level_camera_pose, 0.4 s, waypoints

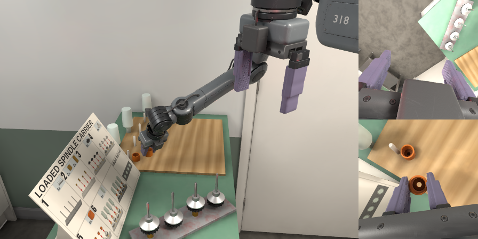R -128 642 947, -28 87 41, 83 0 56, 31. L 138 200 460, 0 100 0, -54 0 84, 94. Base. Camera 738, -1 47 88, 100 1 0
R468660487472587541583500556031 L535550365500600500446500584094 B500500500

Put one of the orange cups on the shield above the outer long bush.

R472649447468587538576500564020
